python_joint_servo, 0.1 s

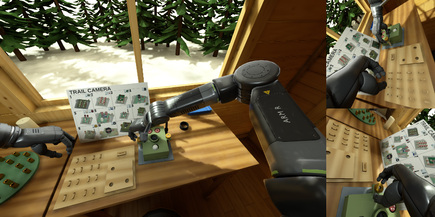R joints 107 23 -120 106 75 -30 35, 441 22 83, -1 -1 -100, 52 86 -1, 34, tips 15 22 124, 24 71 125, 6 72 125, -10 40 66, -21 39 60. L joints 98 83 -91 119 109 -60 -28, 379 291 172, 0 0 -100, -51 86 0, 13, tips 15 -33 125, 24 -61 126, 7 -61 126, -10 -41 66, -22 -39 59. Torso joints 293. Base. Camera 96 -16 565, 74 -17 -65, -22 -98 1
right.servo_j([1.872, 0.402, -2.100, 1.853, 1.309, -0.525, 0.611])
right.gripper.move(0.034)
right.move_thumb(0.015, 0.022, 0.124)
right.move_index(0.024, 0.071, 0.125)
right.move_middle(0.006, 0.072, 0.125)
right.move_ring(-0.010, 0.040, 0.066)
right.move_little(-0.021, 0.039, 0.060)
left.servo_j([1.707, 1.448, -1.592, 2.071, 1.896, -1.047, -0.483])
left.gripper.move(0.013)
left.move_thumb(0.015, -0.033, 0.125)
left.move_index(0.024, -0.061, 0.126)
left.move_middle(0.007, -0.061, 0.126)
left.move_ring(-0.010, -0.041, 0.066)
left.move_little(-0.022, -0.039, 0.059)
torso.move(0.293)
base.move(0.000, 0.000, 0.000)

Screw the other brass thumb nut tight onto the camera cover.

right.servo_j([1.823, 0.428, -2.048, 1.770, 1.677, -0.513, 0.030])
right.move_little(-0.022, 0.039, 0.060)
left.servo_j([1.710, 1.446, -1.590, 2.073, 1.895, -1.050, -0.478])
left.gripper.move(0.012)
left.move_little(-0.021, -0.039, 0.059)
torso.move(0.292)
